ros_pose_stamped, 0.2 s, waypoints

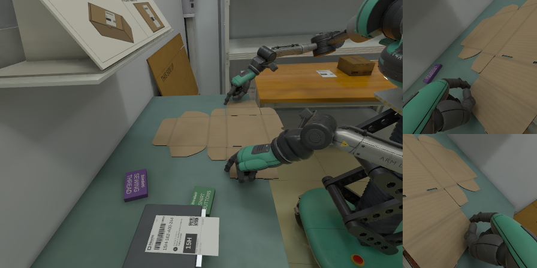R 545 -248 800, 10 3 -99, 94 32 11, 0, tips 33 78 95, 28 113 121, 5 40 64, -10 37 58, -22 37 54. L 546 242 801, 9 -5 -100, -93 35 -10, 0, tips 33 -78 94, 28 -111 121, 5 -40 64, -10 -37 59, -22 -38 55. Base. Camera 604 647 1201, 11 -84 -54, -99 -9 -7
right_pose: {position: {x: 0.5452, y: -0.2484, z: 0.7998}, orientation: {x: 0.582, y: 0.811, z: 0.041, w: 0.034}}
right_gripper: {position: 0.0000}
right_thumb: {thumb_x: 0.0328, thumb_y: 0.0779, thumb_z: 0.0946}
right_index: {index_x: 0.0284, index_y: 0.1128, index_z: 0.1205}
right_middle: {middle_x: 0.0054, middle_y: 0.0403, middle_z: 0.0640}
right_ring: {ring_x: -0.0100, ring_y: 0.0372, ring_z: 0.0585}
right_little: {little_x: -0.0223, little_y: 0.0375, little_z: 0.0543}
left_pose: {position: {x: 0.5464, y: 0.2420, z: 0.8008}, orientation: {x: -0.570, y: 0.820, z: -0.045, w: 0.022}}
left_gripper: {position: 0.0000}
left_thumb: {thumb_x: 0.0329, thumb_y: -0.0784, thumb_z: 0.0943}
left_index: {index_x: 0.0284, index_y: -0.1106, index_z: 0.1211}
left_middle: {middle_x: 0.0054, middle_y: -0.0400, middle_z: 0.0638}
left_ring: {ring_x: -0.0096, ring_y: -0.0374, ring_z: 0.0587}
left_little: {little_x: -0.0218, little_y: -0.0377, little_z: 0.0549}
base: {forward: 0.0000, left: 0.0000, turn_left: 0.000}

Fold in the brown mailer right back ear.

right_pose: {position: {x: 0.5406, y: -0.2480, z: 0.7974}, orientation: {x: 0.575, y: 0.817, z: 0.034, w: 0.029}}
right_thumb: {thumb_x: 0.0329, thumb_y: 0.0778, thumb_z: 0.0949}
right_index: {index_x: 0.0295, index_y: 0.1040, index_z: 0.1234}
right_middle: {middle_x: 0.0054, middle_y: 0.0407, middle_z: 0.0648}
right_ring: {ring_x: -0.0101, ring_y: 0.0374, ring_z: 0.0584}
right_little: {little_x: -0.0216, little_y: 0.0368, little_z: 0.0549}
left_pose: {position: {x: 0.5341, y: 0.2429, z: 0.7964}, orientation: {x: -0.573, y: 0.819, z: -0.034, w: 0.016}}
left_thumb: {thumb_x: 0.0326, thumb_y: -0.0785, thumb_z: 0.0943}
left_index: {index_x: 0.0284, index_y: -0.1026, index_z: 0.1241}
left_middle: {middle_x: 0.0054, middle_y: -0.0400, middle_z: 0.0637}
left_ring: {ring_x: -0.0096, ring_y: -0.0374, ring_z: 0.0591}
left_little: {little_x: -0.0218, little_y: -0.0380, little_z: 0.0547}
base: {forward: 0.0000, left: -0.0001, turn_left: 0.000}
